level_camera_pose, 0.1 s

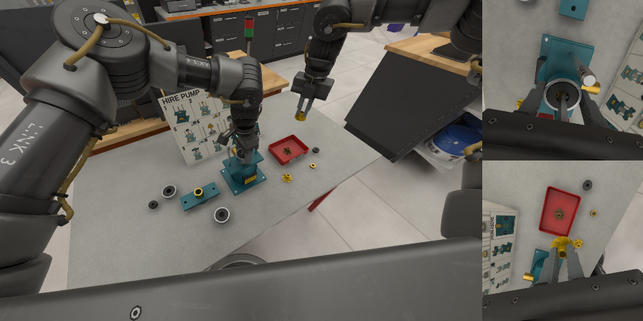R 218 350 485, 0 100 0, 87 0 -50, 14. L 8 460 380, 0 100 0, -50 0 87, 56. Base. Head -6 53. Camera 606, 0 79 61, 100 0 0
R554588371500600500587500450014 L502615345500600500450500587056 B500500500 E500500

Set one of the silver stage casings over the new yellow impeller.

R555588371500600500587500450007 L502616345500600500450500587046
